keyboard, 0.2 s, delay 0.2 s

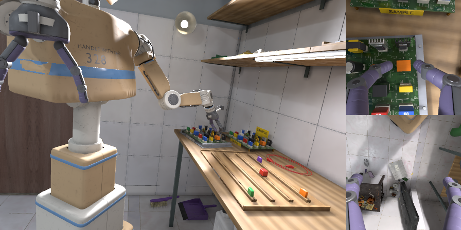R -239 64 398, 0 100 0, 97 0 26, 126, tips 0 -74 146, 0 74 147. L 314 315 1264, 47 86 21, 40 0 -92, 33, tips 0 25 146, 0 -25 147. Base. Camera 1204, 2 19 98, 99 -11 0

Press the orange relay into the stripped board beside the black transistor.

L> a17 r25 w25 z37
